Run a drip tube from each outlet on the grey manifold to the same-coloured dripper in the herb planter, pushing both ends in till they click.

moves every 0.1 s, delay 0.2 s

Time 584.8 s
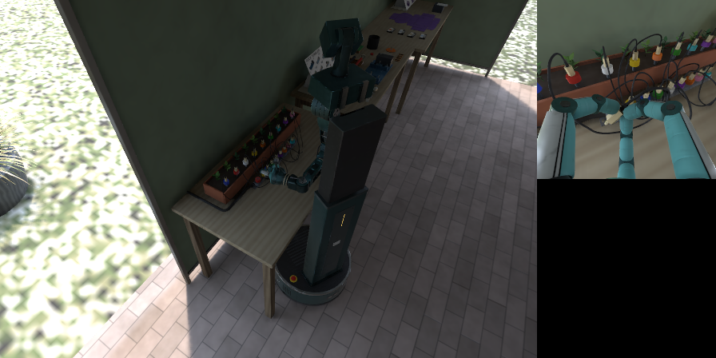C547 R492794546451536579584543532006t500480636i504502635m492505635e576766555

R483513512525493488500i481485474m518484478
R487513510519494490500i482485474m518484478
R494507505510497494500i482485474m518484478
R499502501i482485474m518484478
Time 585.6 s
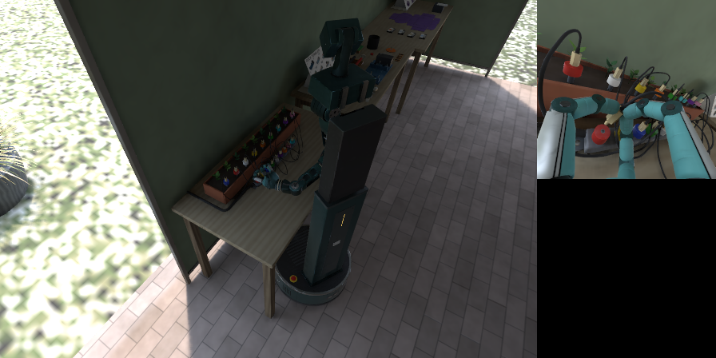C547 R483799552446508584584504554006t500480636i504502635m492505635e579767547

R498504503504499497500i482485474m518484478
R493513507512497492500i482485474m518484478
R491518510516496489500i482485474m518484478
R493517509513496489500i482485474m518484478
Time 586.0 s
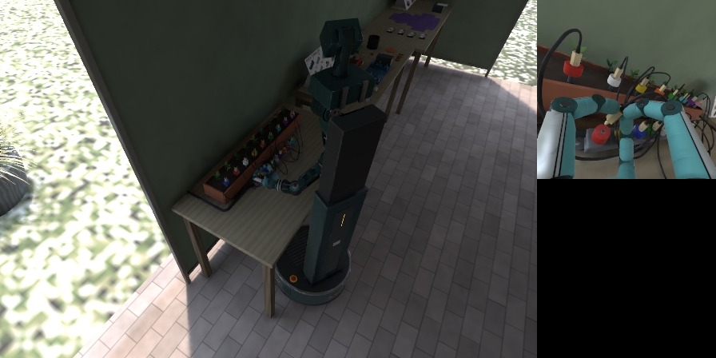C547 R483800552445507583584502555006t500480636i504502635m492505635e579767546

R496511506508497493500i482485474m518484478
R499505502i482485474m518484478
Ri482485475m518484479
Ri482485475m518484479
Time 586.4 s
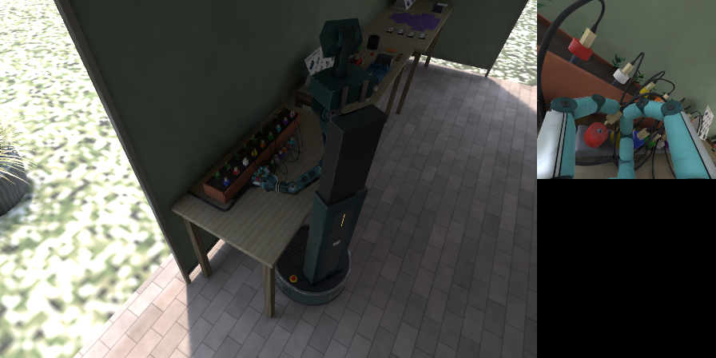C547 R480806556441500581579480557006t500480636i504502635m492505635e579768542

R500500500500500499500i482485475m517484479
Ri482485475m517483479
R500500500500500500500i482485475m517483479
Ri482485475m517483479
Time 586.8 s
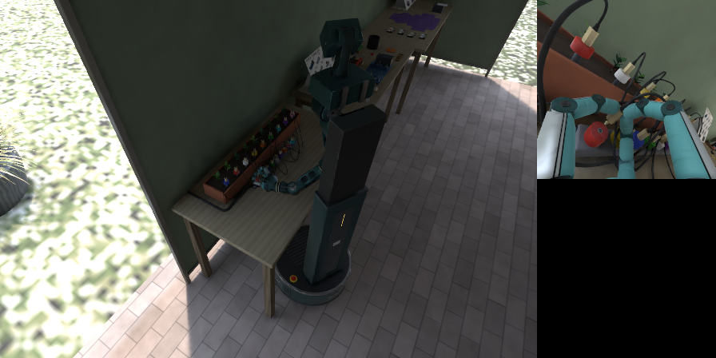C547 R480806556441500581579479558006t500480636i504502635m492505635e579768542

Ri482485475m517483479
Ri482485475m517483479
Ri482484475m517483479
Ri482484475m517483479
R500503500501500499500i483484475m517483479
R501507500503500498500i483484475m517483479
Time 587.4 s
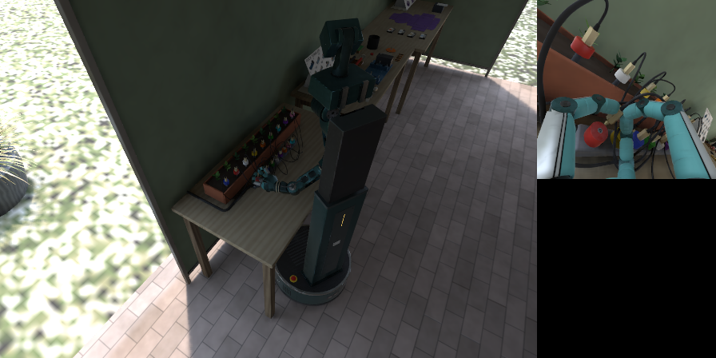C547 R480806556441500581579479558006t500480636i504502635m492505635e579768542

R501508500504500498500i483484475m517483479
R500508499t500526481i477487472m524486474
R500507499
R500507500
